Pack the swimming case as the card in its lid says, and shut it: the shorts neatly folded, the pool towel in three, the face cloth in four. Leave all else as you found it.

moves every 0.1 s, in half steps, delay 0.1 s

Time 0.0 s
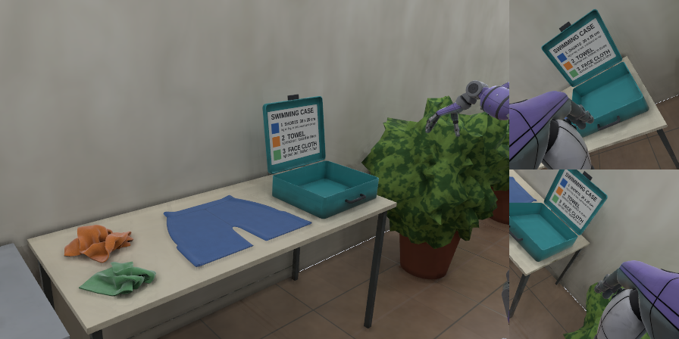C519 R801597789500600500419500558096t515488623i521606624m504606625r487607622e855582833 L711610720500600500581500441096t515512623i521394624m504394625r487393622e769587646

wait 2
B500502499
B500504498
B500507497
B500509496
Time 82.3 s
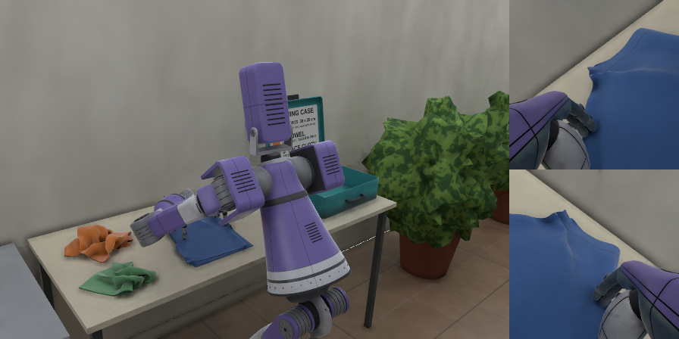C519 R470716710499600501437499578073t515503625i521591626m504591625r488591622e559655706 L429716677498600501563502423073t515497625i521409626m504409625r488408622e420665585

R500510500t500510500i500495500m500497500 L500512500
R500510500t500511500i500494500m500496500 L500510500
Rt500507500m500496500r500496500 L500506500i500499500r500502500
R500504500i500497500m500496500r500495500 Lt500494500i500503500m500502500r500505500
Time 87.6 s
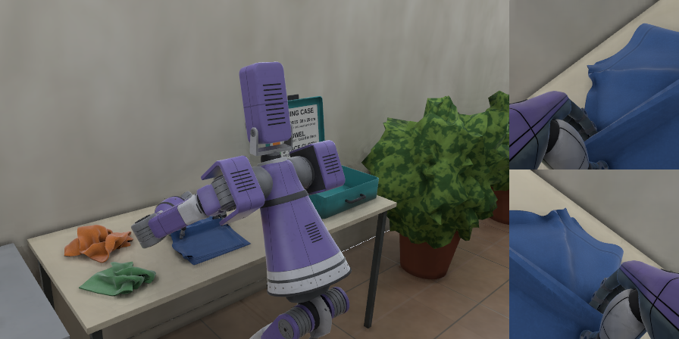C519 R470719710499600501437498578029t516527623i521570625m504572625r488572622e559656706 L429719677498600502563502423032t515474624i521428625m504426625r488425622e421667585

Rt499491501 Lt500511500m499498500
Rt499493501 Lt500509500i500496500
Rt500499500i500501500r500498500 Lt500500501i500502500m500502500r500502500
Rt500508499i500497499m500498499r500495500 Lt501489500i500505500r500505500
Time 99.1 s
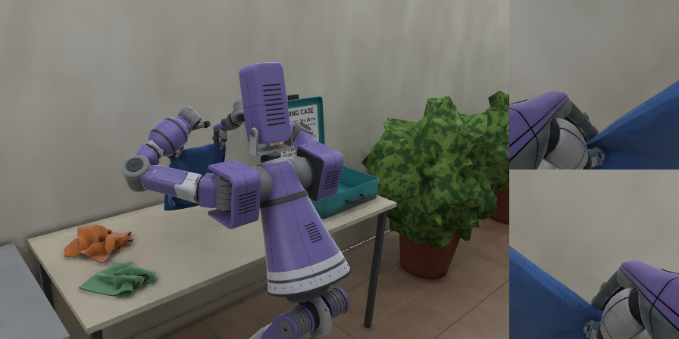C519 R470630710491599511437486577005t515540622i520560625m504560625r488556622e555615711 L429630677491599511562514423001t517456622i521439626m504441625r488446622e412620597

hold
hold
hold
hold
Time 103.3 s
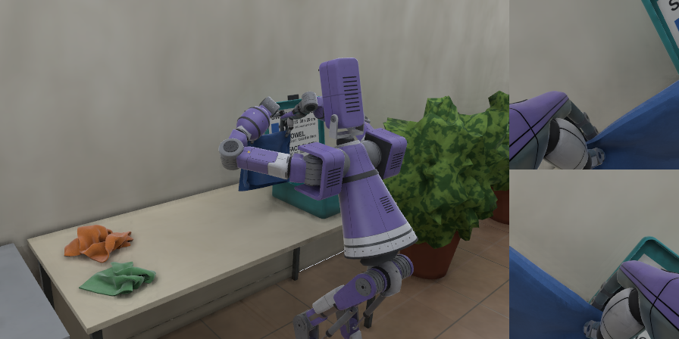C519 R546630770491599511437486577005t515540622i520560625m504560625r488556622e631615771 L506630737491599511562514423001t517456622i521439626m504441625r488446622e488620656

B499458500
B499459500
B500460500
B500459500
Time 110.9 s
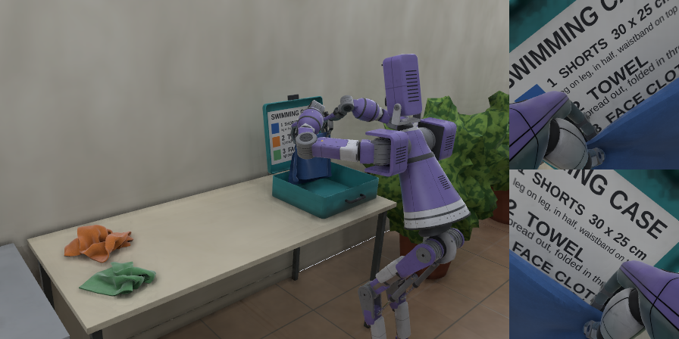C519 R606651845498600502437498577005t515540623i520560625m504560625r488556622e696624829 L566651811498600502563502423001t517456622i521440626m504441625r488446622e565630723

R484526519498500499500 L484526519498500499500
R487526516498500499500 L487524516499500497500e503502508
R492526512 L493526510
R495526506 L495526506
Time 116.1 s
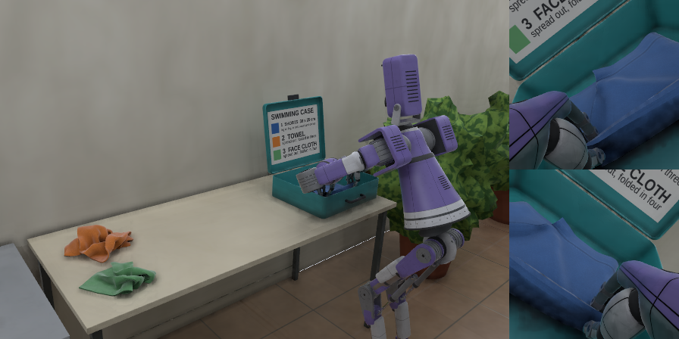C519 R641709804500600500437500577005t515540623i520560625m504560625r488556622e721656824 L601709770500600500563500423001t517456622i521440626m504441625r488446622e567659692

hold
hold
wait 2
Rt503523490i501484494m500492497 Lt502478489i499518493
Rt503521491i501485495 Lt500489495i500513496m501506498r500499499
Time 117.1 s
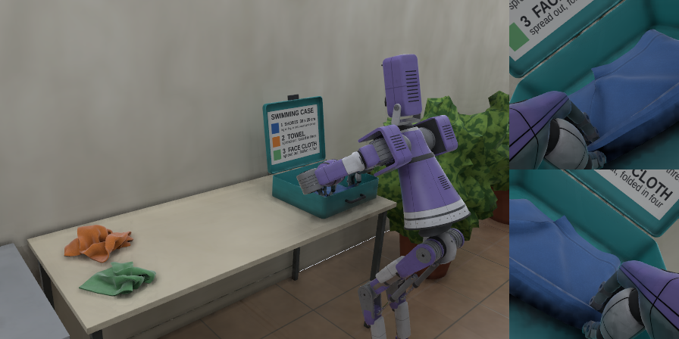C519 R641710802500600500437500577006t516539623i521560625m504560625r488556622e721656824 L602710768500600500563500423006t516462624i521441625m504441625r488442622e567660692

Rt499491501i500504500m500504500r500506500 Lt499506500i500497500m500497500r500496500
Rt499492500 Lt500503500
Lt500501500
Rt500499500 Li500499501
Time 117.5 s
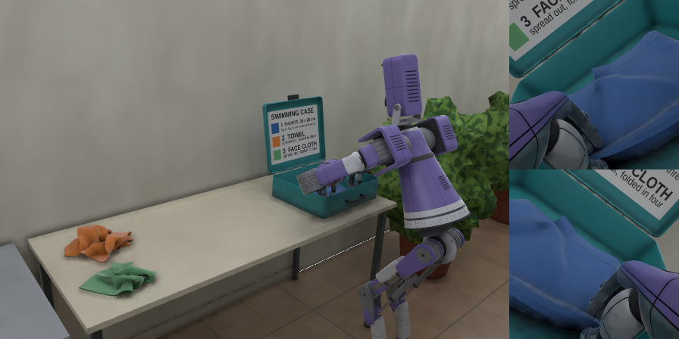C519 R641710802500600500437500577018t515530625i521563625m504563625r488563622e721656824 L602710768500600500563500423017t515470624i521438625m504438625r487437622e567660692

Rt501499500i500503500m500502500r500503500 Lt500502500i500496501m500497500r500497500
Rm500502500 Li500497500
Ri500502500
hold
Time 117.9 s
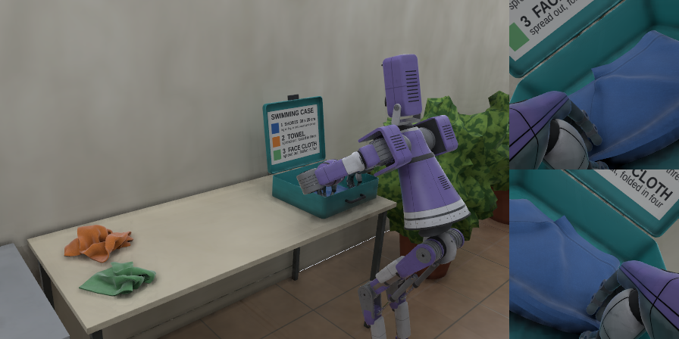C519 R641710802500600500437500577023t515528624i521566626m504565625r488566622e721656824 L602710768500600500563500423023t515472625i521435625m504435625r487434622e567660692

Rt500497500i500503500m500503500r500504500 Lt500503500i500497500m500497500r500497500
hold
Rm500503500
hold
Rt500497500i500503500m500504500r500503500 Lt501503500i500496500m500496500r500496500
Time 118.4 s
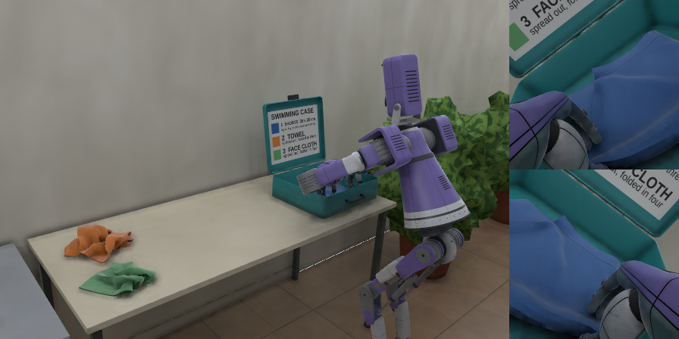C519 R641710802500600500437500577029t515525624i521569626m504569626r488570622e721656824 L602710768500600500563500423029t514475625i521432625m504432625r487431622e567660692

Rm500503500
Li500497500m500497500
Lt500501500
Rt500497500i500503500m500503500r500503499 Lt500503500i500497500m500497500r500497500
Rt500497500 Lt500503500
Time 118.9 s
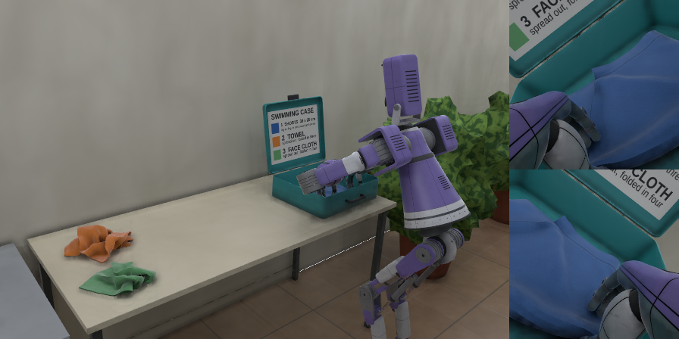C519 R641710802500600500437500577035t515522624i521572626m504572626r488573622e721656824 L602710768500600500563500423035t515478625i521428625m504428625r487427622e567660692

hold
Rr500501500
Rt500496500i500503500m500503500r500503500 Lt500504500i500497500m500497500r500497500
hold
Rt500497500
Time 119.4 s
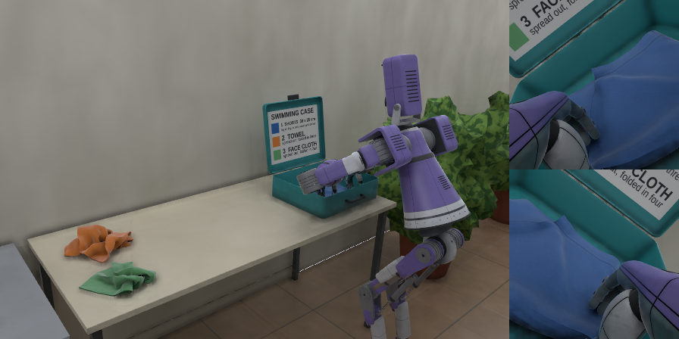C519 R641710802500600500437500577043t515518624i521576626m504576626r488577621e721656824 L602710768500600500563500423043t515482625i521424625m504424625r487423622e567660692

hold
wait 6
R503492499t500498500i500503500m500503500r500503500 L501492498t500502500i500498500m500498500r500498500
R503484499i500502500m500502500r500502500 L501484498
R500480500t500496500i500504500m500504500r500504500 L501480498t500504500i500496500m500496500r500496500
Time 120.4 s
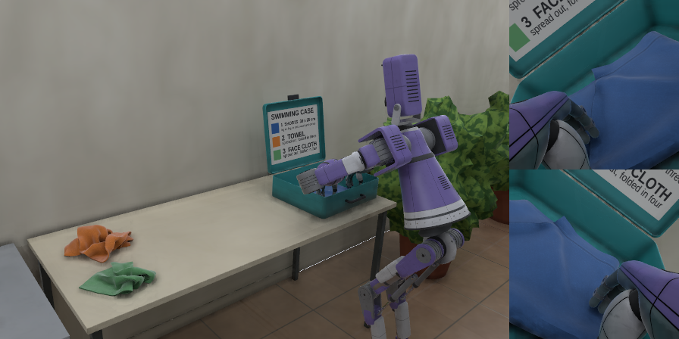C519 R642709802500600500437500577049t515515624i521579626m504579626r487579621e722656824 L602709768500600500563500423048t515485625i521422625m504421625r487421622e567660692

R500480500t500498500i500502500m500501500r500501500 L502480501t500502500i500498500m500498500r500498500
R501478498t500495500i500505500m500505500r500505500 L500478500t500505500i500495500m500495500r500495500
R500474500e496482507 L500474500
R499466502 L500466500
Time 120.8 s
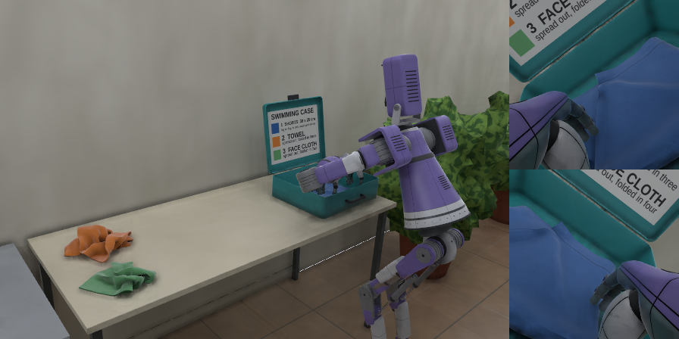C519 R642704802500600500437500577056t515511625i521583626m504583626r487583621e721655825 L602704768500600500563500423057t515489625i521417625m504417625r487417622e566658692

R499460502 L499460502
R499456502 L499456502
R499452502 L498452504
R496450503 L497450505e491474518
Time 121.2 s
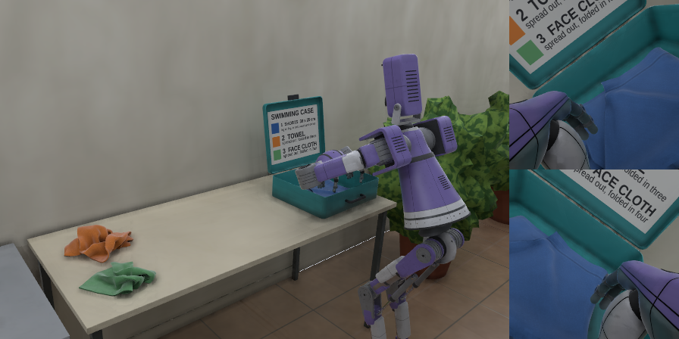C519 R642695803500600500437500577060t515509624i521584626m504585626r487585621e720650826 L602695768500600500563500423060t515491625i521416625m504415625r487415622e565655694

R495450506 L495450506e491472518
R491450509 L491448509e492472516
R489448512 L489448512
R487450516 L487450516
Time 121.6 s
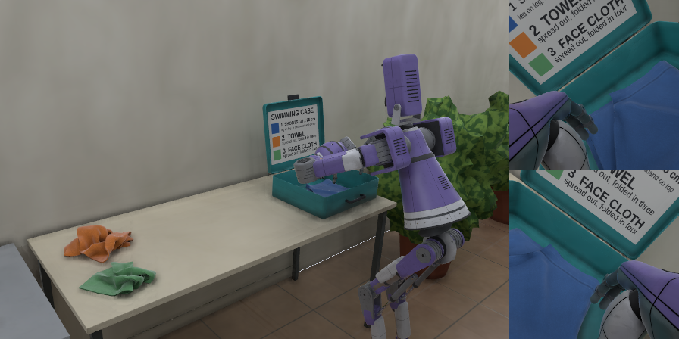C519 R640684804500600500437500577060t515509624i521584626m504585626r487585621e718645828 L600684770500600500563500423060t515491625i521416625m504415625r487415622e563650697

R485448520e489466508 L486448518
R484446519e489464508 L486446518
R485446517e488468505 L485446520
R486448518e489470503 L484448519
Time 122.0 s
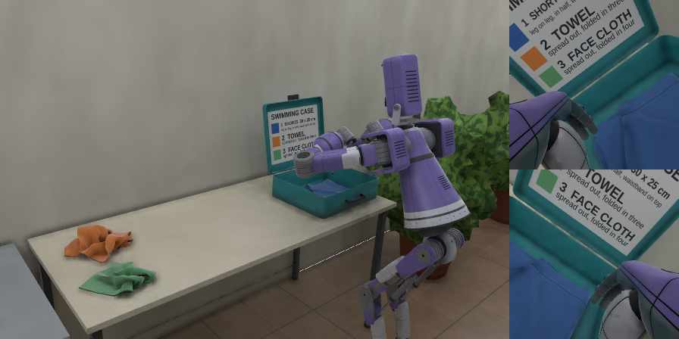C519 R637673808500600500437500577060t515509624i521584626m504585626r487585621e716638830 L597673774500600500563500423060t515491625i521416625m504415625r487415622e562644701

R486454518 L487454516
R490468511 L493468510
hold
hold
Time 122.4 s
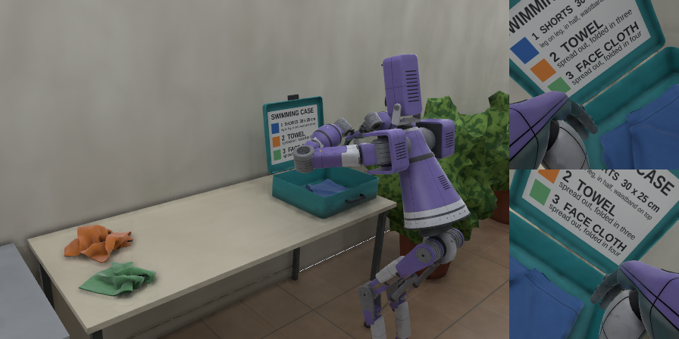C519 R635665810500600500437500577060t515509624i521584626m504585626r487585621e714633830 L595665776500600500563499423060t515491625i521416625m504415625r487415622e561639704

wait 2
B500501500
B500503500
B501505501
B501506501
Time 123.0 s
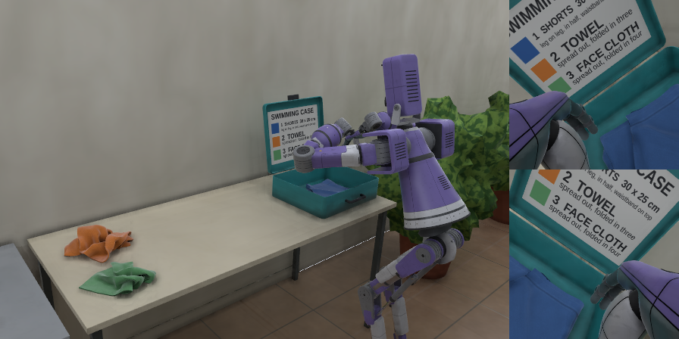C519 R634665810500600500437500577060t515509624i521584626m504585626r487585621e713633830 L595665776500600500563500423060t515491625i521416625m504415625r487415622e561639704

L497500501 B501507501
B501509502
L500500500 B502510502
B502512502
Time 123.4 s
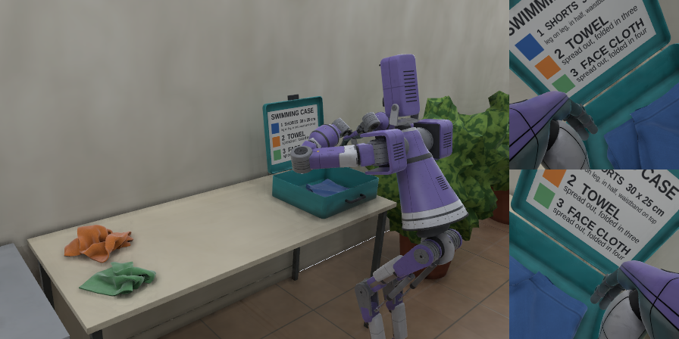C519 R631665808500600500436500577060t515509624i521584626m504585626r487585621e710633828 L591665774500600500564500423060t515491625i521416625m504415625r487415622e558639702

B502514502
B502515502
B502516503
B502518503
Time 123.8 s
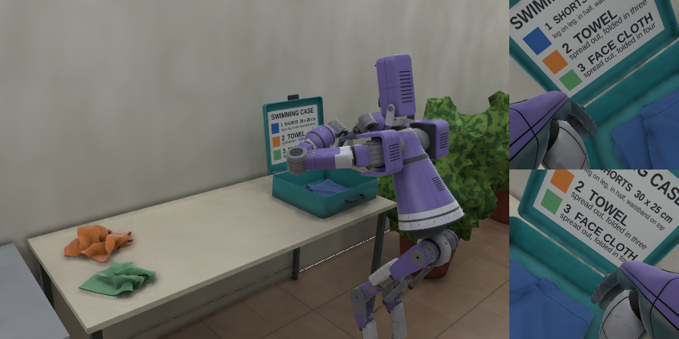C519 R625665805500600500436500577060t515509624i521584626m504585626r487585621e705633826 L585665770500600500564500423060t515491625i521416625m504415625r487415622e553639698

B503519503
B503520503
B503521504
B503523504
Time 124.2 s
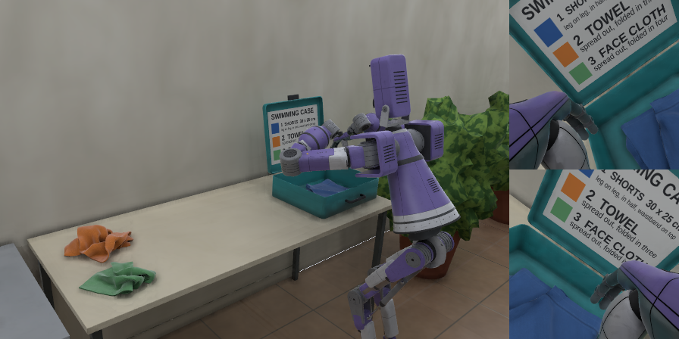C519 R617665800500600500435500576060t515509624i521584626m504585626r487585621e696633822 L578665765500600500565500424060t515491625i521416625m504415625r487415622e546639693

B503525504
B504526504
B504527504
B504528505
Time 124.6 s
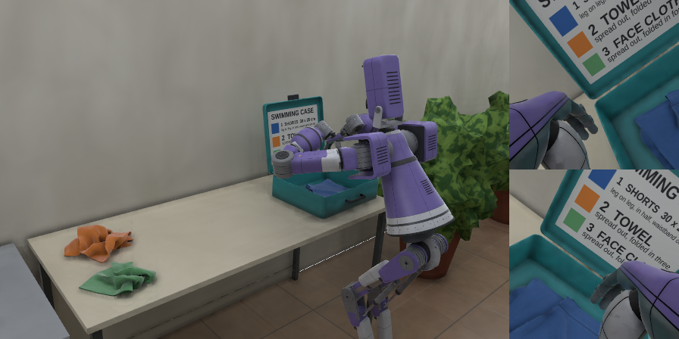C519 R607665793500600500434500575060t515509624i521584626m504585626r487585621e686633817 L568665758500600500566500425060t515491625i521416625m504415625r487415622e538639686

B504529505
B504530505
B504531505
B504532505
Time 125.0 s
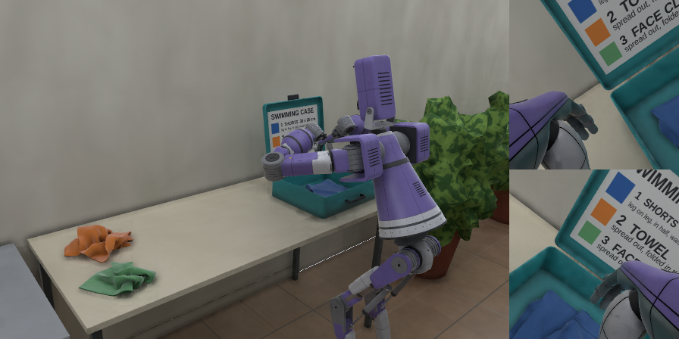C519 R594665786500600500433500574060t515509624i521584626m504585626r487585621e674633810 L556665750500600500567500426060t515491625i521416625m504415625r487415622e527639677

B505534505
B505535506
B505535506
B505536506
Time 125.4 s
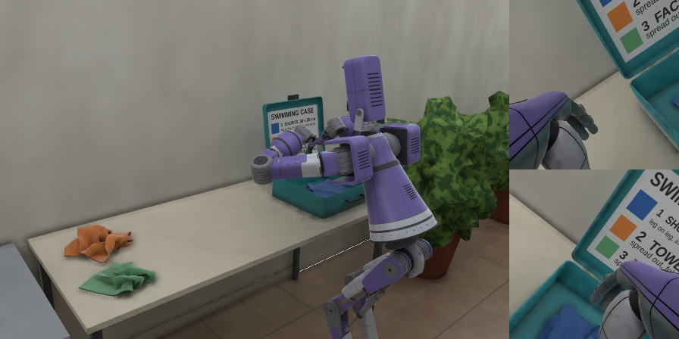C519 R581665777500600500432500573060t515509624i521584626m504585626r487585621e660633802 L543665740500600500568500427060t515491625i521416625m504415625r487415622e515639667

B505536506
B505537506
B505537506
B505539506
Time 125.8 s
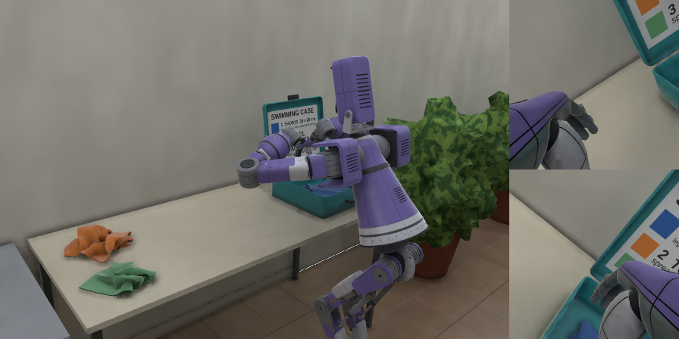C519 R566665766500600500431500572060t515509624i521584626m504585626r487585621e645633794 L529665729500600500569500428060t515491625i521416625m504415625r487415622e503639656

B505539506
B505540506
B505540507
B506541507
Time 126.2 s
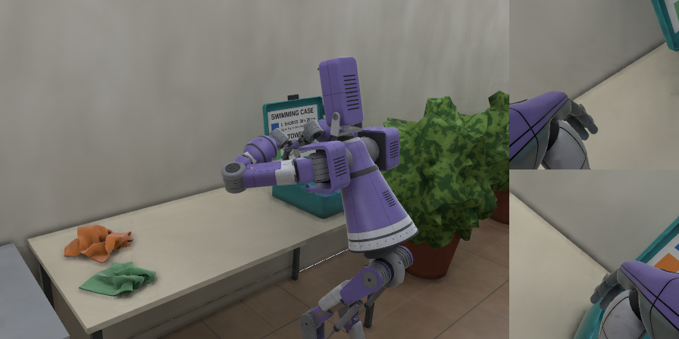C519 R550665755500600500429500571060t515509624i521584626m504585626r487585621e629633784 L514665717500600500571500429060t515491625i521416625m504415625r487415622e489639644

B506541507
B506541507
B505541506
B505541506
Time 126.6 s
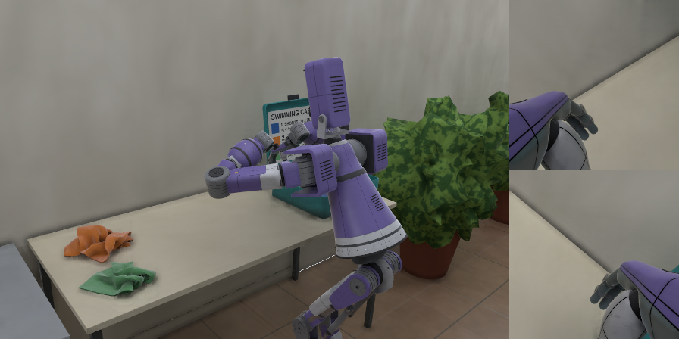C519 R534665743500600500428500569060t515509624i521584626m504585626r487585621e612633774 L498665705500600500572500431060t515491625i521416625m504415625r487415622e475639631

B506542507
B506541507
B506543507
B506542507
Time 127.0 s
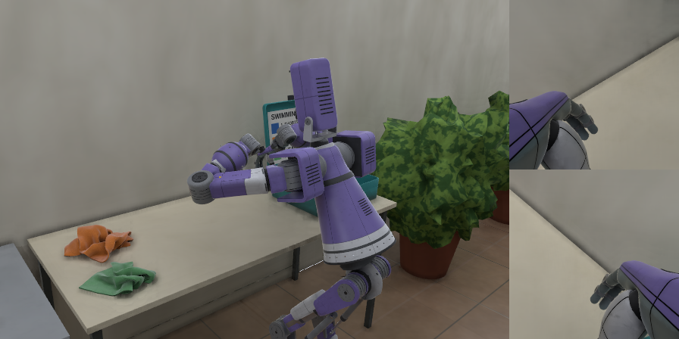C519 R518665731500600500426500568060t515509624i521584626m504585626r487585621e595633763 L483665692500600500574500432060t515491625i521416625m504415625r487415622e462639617

B506542507
B505542507
B505542507
B506541507
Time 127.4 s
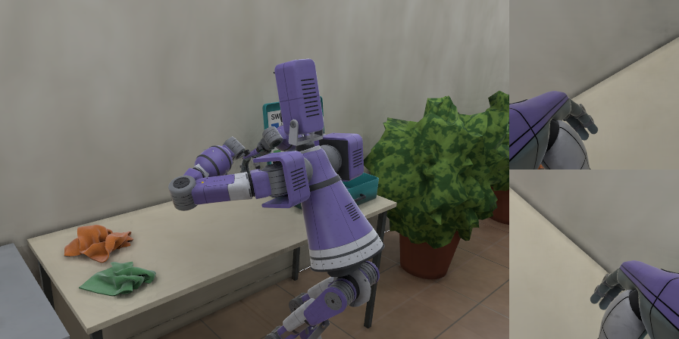C519 R502665718500600500425500566060t515509624i521584626m504585626r487585621e578633752 L468665678500600500575500434060t515491625i521416625m504415625r487415622e448639603

B506540506
R501500503 B506541506
B505540506
B505539507
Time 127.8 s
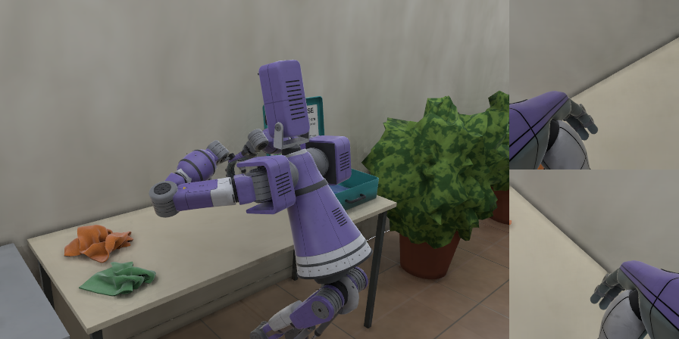C519 R486665705500600500424500565060t515509624i521584626m504585626r487585621e562633740 L453665664500600500576500435060t515491625i521416625m504415625r487415622e435639589

B505539507
B505538506
B505538506
B505537506
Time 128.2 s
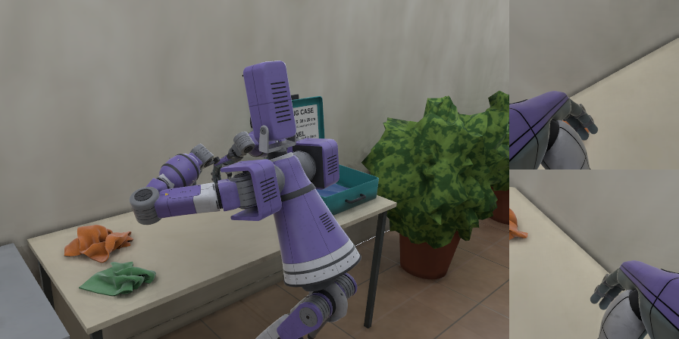C519 R472665692500600500422500563060t515509624i521584626m504585626r487585621e547633729 L440665651500600500577500437060t515491625i521416625m504415625r487415622e423639575

B505536506
B505536506
B505535506
B505534505
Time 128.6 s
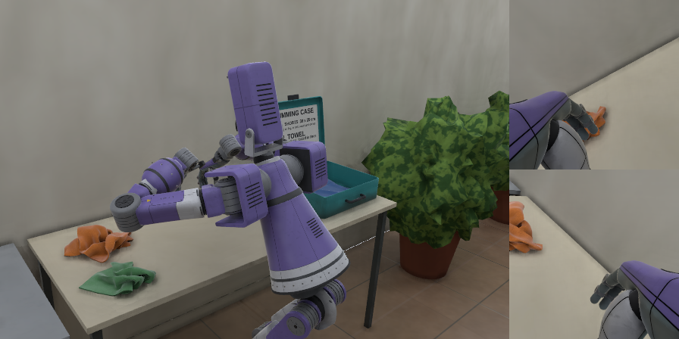C519 R459665680500600500421500562060t515509624i521584626m504585626r487585621e533633718 L427665639500600500579500438060t515491625i521416625m504415625r487415622e411639562

B505533505
B504531505
B504531505
B504531505
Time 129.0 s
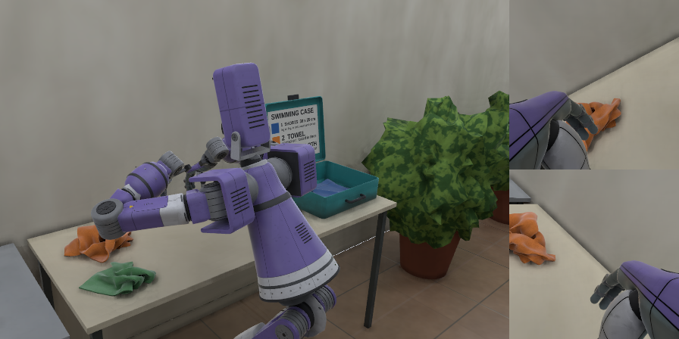C519 R447665670500600500420500561060t515509624i521584626m504585626r487585621e521633709 L416665627500600500580500439060t515491625i521416625m504415625r487415622e402639551

B504529505
B504527505
B504526504
B503525504
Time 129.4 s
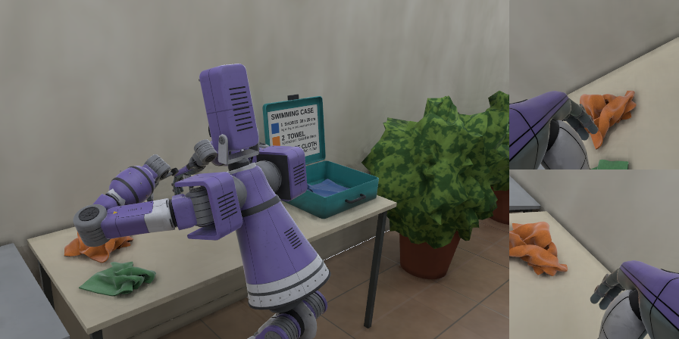C519 R437665660500600500419500559060t515509624i521584626m504585626r487585621e510633699 L407665617500600500580500441060t515491625i521416625m504415625r487415622e393639540

B503524504
B503524504
B503522504
B503520503
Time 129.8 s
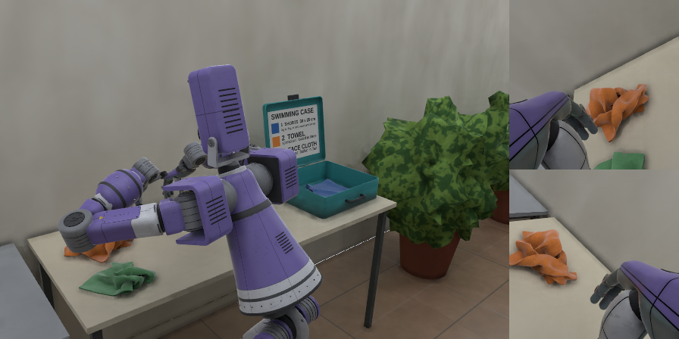C519 R429665651500600500419500558060t515509624i521584626m504585626r487585621e501633692 L399665608500600500581500441060t515491625i521416625m504415625r487415622e386639531

B503519503
B502517503
B502516503
B502515502
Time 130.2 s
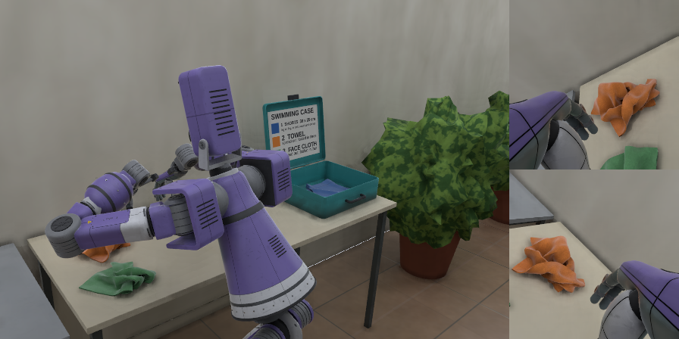C519 R422665645500600500418500558060t515509624i521584626m504585626r487585621e494633686 L393665601500600500582500442060t515491625i521416625m504415625r487415622e380639524

B502513502
B502511502
B502510502
B501509501
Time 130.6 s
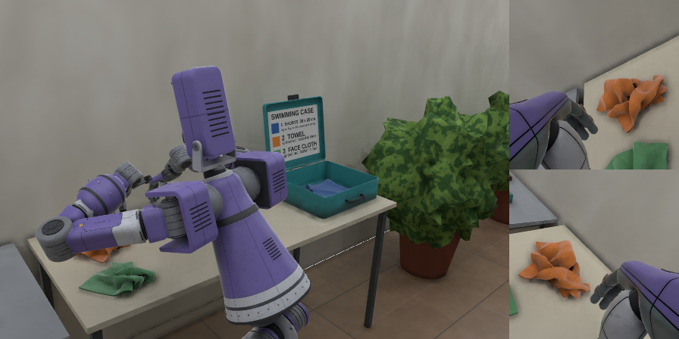C519 R418665641500600500418500557060t515509624i521584626m504585626r487585621e489633682 L389665597500600500582500443060t515491625i521416625m504415625r487415622e377639519

B501508501
B501506501
B501504501
B500503500
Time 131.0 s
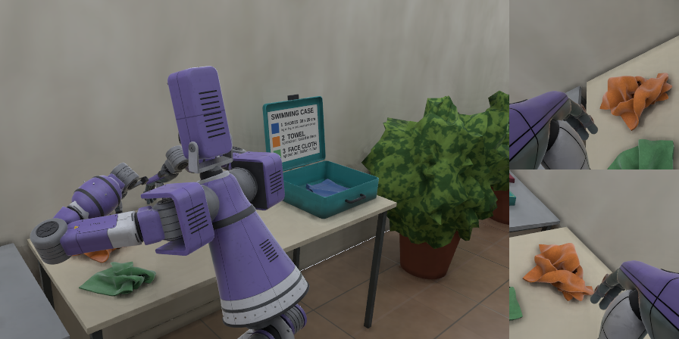C519 R416665638500600500418500557060t515509624i521584626m504585626r487585621e486633679 L387665594500600500582500443060t515491625i521416625m504415625r487415622e374639516

hold
hold
hold
hold
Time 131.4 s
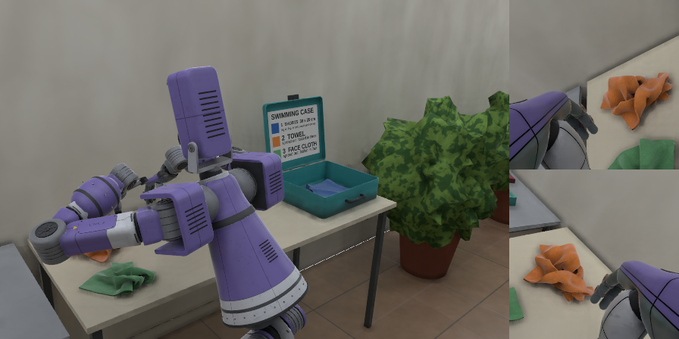C519 R416665638500600500418500557060t515509624i521584626m504585626r487585621e486633678 L386665594500600500582500443060t515491625i521416625m504415625r487415622e374639515

hold
hold
R490508511500494500500m500499500r500499500 L494508508500512500500
R477516522502486501500t500501500 L489516517501526503500t500499500i500501500m500501500r500501500
R472520528502482501500i500499500 L485520521501532503500
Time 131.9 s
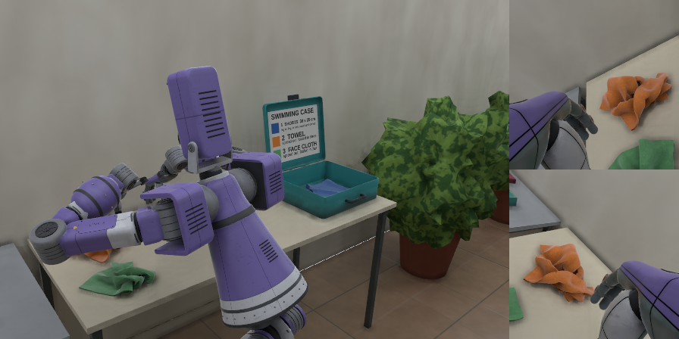C519 R415665638500600500417500556060t515509624i521584626m504585626r487585621e486633679 L386665595500600500580500440060t515491625i521416625m504415625r487415622e374640515

R473518527502484501500m500499500 L485518520501532503500
R473518527502484501500t501504500i500498500m500498500 L485518520499532502500
R473520527502484501500t500501500m500499500r500499500 L487518520501532503500
R475520527502482501500t500504500i500498500m500498500 L486518522501532503500
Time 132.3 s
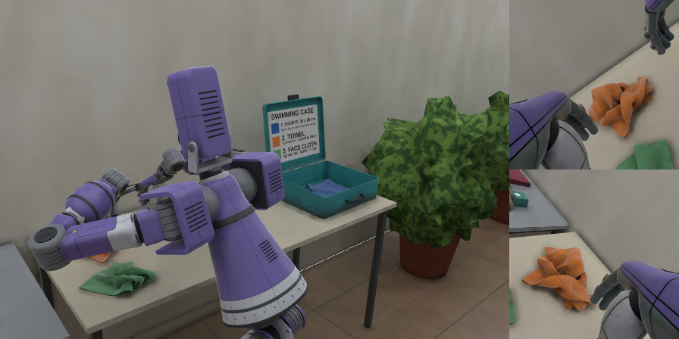C519 R409669644500600501411499545058t515511624i521583626m504583626r487584621e489636679 L383669599498600500564501423059t515490625i521416625m504416625r487416622e375642511

R475518527502482501500t500501500i500500499m500499500r500499500 L485520520502530501500i500501500
R472518528502484501500t500499500i500500499 L485520520502530501500m500501500
R473518527502484501500t500499500i500499500r500499500 L485518520501530503500r500501500
R474518525501484503500i500500501 L485518520501530503500t500499500
